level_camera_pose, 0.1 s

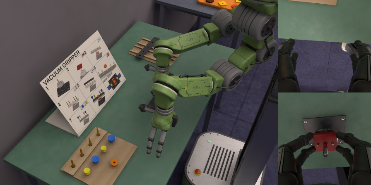R 110 1057 1047, 3 100 -1, 52 -1 86, 48, tips 18 -31 146, 18 32 146, -18 34 146, -18 -29 146. L 86 929 694, 0 100 0, 42 0 91, 126, tips 18 74 147, 18 -74 147, -18 -74 147, -18 74 147. Base. Camera 1130, 0 71 70, 100 0 0
R528764512503600499552499586048t500500500i500500500m500500500r500500500 L521732423500600500542500591126t500500500i500500500m500500500r500500500 B500500500

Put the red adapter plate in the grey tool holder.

R528765512503600499552499586034t500502499i500496499m500496499r500504499
